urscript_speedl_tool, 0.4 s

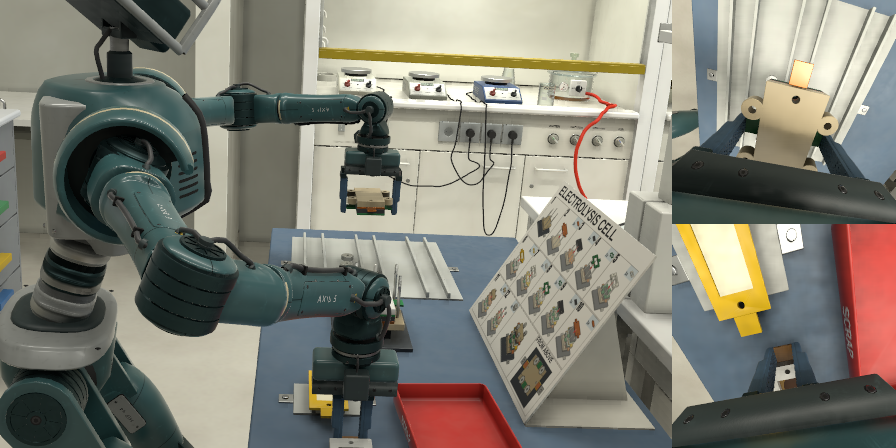R 52 607 1029, 0 100 1, 100 0 4, 23. L 94 479 1728, 0 100 -1, 100 0 4, 95. Base. Camera 619, 2 29 96, 100 -5 0

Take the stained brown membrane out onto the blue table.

speedl(in_tool([0.001, 0.001, 0.001, 0.01, 0.02, 0.00]), a=5) # right
rq_move(110) # right
speedl(in_tool([0.000, 0.000, 0.000, 0.00, 0.00, 0.00]), a=5) # left
rq_move(58) # left
set_base([0.000, 0.000, 0.000])
